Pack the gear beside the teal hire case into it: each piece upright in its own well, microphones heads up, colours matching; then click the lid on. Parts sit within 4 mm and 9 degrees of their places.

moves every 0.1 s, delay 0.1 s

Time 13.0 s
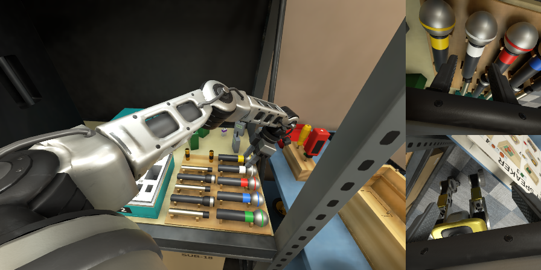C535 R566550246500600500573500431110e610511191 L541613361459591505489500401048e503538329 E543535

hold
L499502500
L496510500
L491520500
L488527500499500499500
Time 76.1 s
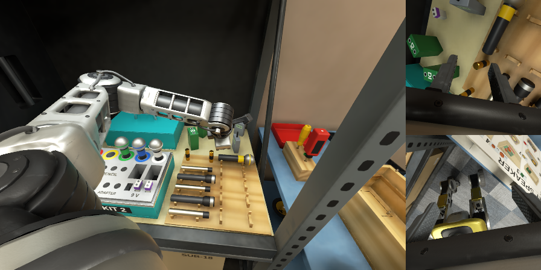C535 R566550246500600500573500431110e610511191 L520596371507581558505557418048e446535342 E543535

L535515504495497517500
L533518502494497517500
L531520502494496516500
L527522501494497516500
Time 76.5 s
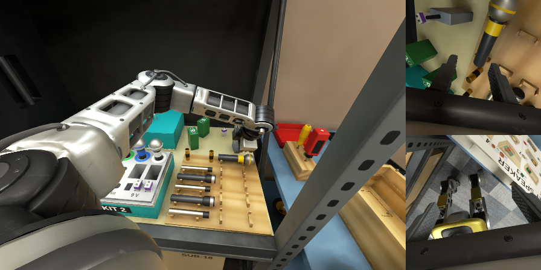C535 R566549246500600500573500431110e610511191 L535604372481585550495550413048e476537341 E543535

L521523499494497514500
L515521498495497511500
L509515499496498508500
L504508500
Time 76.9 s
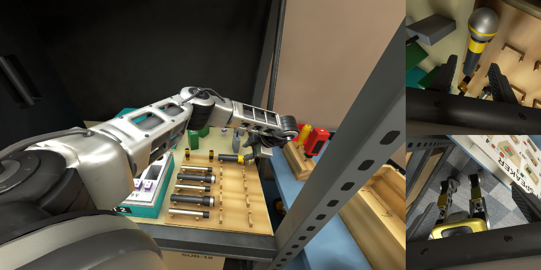C535 R566549246500600500573500431110e610511191 L542612371465584542491542410048e492543335 E543535

L501503500500500501500
hold
hold
L497507504
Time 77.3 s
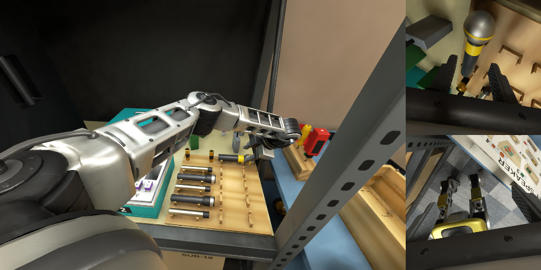C535 R566549246500600500573500431110e610511191 L542613371463583541490541409048e496545332 E543535

L494514508
L491520511
L490523512500501499500
L490522511
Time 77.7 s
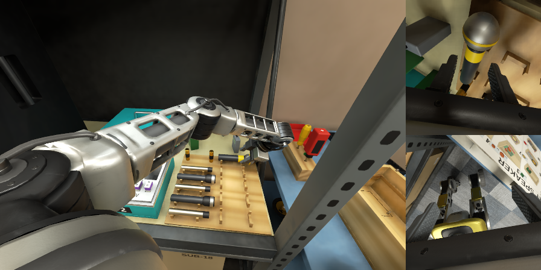C535 R566549246500600500573500431110e610511191 L539621376464583542490541409048e495549332 E543535

L492518509
L495512506
L497507503
L499502502
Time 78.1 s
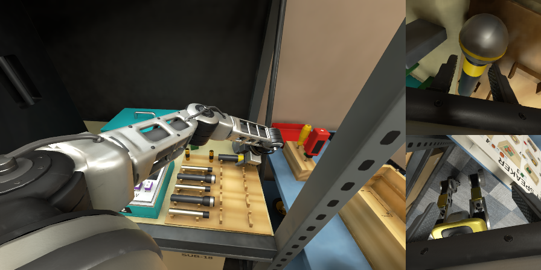C535 R566549246500600500573500431110e610511191 L536627378464583542490541409048e495552332 E543535

hold
L500501500
L500501500500500500460
L500501500500500500460
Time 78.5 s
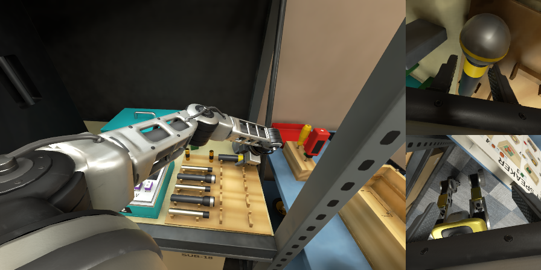C535 R566549246500600500573500431110e610511191 L536627379464584542490541409046e495552332 E543535

L500501500500500500460
L500500500500500500490
L500500500500500500490
L500500500500500500490
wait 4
L500497500
L500493500
L500485501501499499500
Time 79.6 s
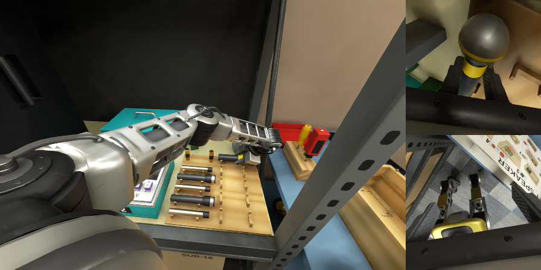C535 R566549246500600500573500431110e610511191 L536627379464584542490541409030e494552332 E543535

L501478500502499497500
L500471501503498491500
L497467502505496486500
L493466502507495484500
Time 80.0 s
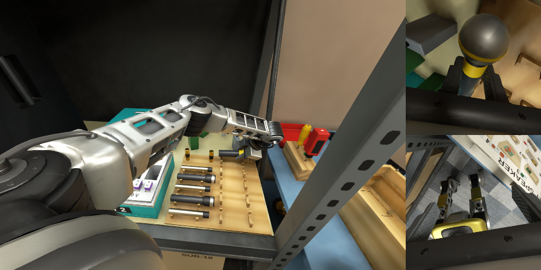C535 R566549246500600500573500431110e610511191 L536619379469585543494544410030e488546336 E543535

L490467502507496484500
L486468503507496484500
L483469504506496483500
L480471504506496483500
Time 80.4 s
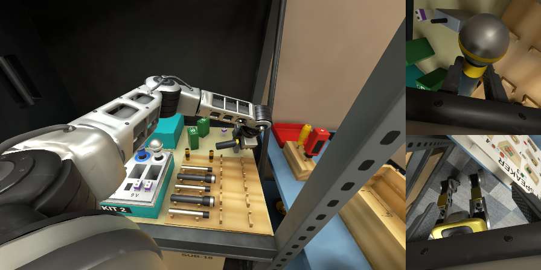C535 R566549246500600500573500431110e610511191 L532604380488585551512552416030e470538342 E543535

L478472504506496484500
L476473504506496484500
L474474504506496483500
L472476504506496483500
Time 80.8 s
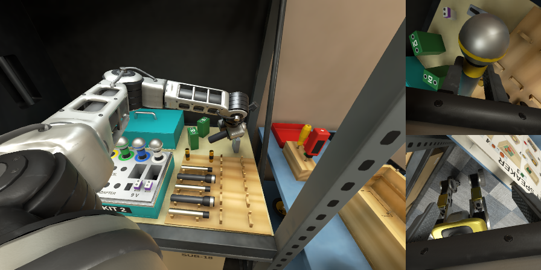C535 R566549246500600500573500431110e610511191 L522592382506581559531554422030e448534342 E543535

L470477505506496483500
L469477505506496483500
L467478505505496483500
L466479505505497483500
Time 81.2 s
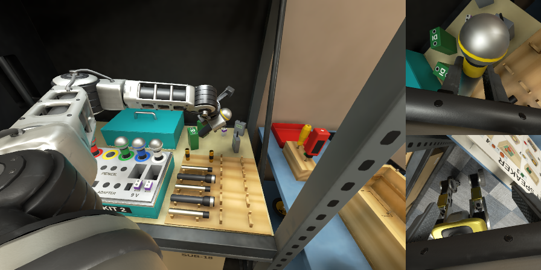C535 R566549246500600500573500431110e610511191 L509581384523571566550550429030e426535335 E543535

L464480505505497483500
L463480505505496483500
L461481505505496483500
L459482505504496483500e465507456
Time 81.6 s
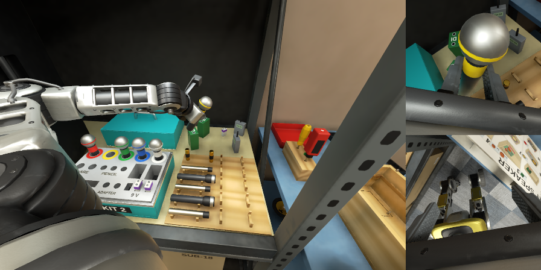C535 R566549246500600500573500431110e610511191 L493572386537558573566539436030e406537321 E543535

L457482505504496482500e469509455
L455483505504496482500e475511455
L453484505503496483500
L451486504503496483500
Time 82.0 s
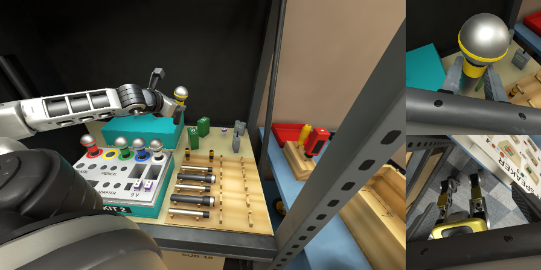C535 R566549246500600500573500431110e610511191 L474564389546542578578523442030e392540301 E543535

L450489503502496483500
L450490503502496484500
L451492503502496485500
L452495502501496488500e501451487
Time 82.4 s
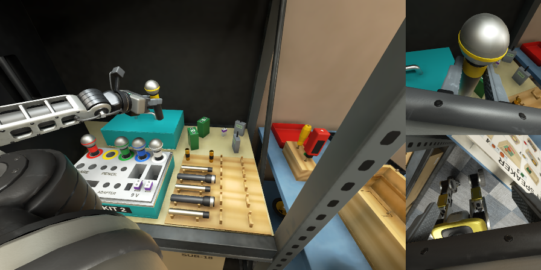C535 R566550246500600500573500431110e610511191 L449559390550525583585501448030e386532282 E543535

L453497500501496491500e505453492
L454501497499497495500e508460497
L451506495498499500500e509466499
L452514490496500504500
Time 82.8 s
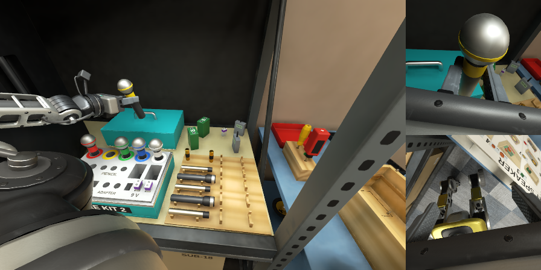C535 R566550246500600500573500431110e610511191 L431559390548520585588492452030e388517280 E543535

L455522485495500505500
L462529480496499506500
L470536476496499506500
L480538473495500506500e497506495
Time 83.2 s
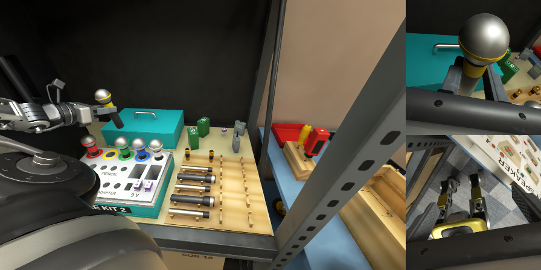C535 R566549246500600500573500431110e610511191 L409570383546530584588496453030e390509280 E543535

L489537473495500506500e496508493
L495530477496500505500e496508493
L499520485497500503500
L500511492498500502500
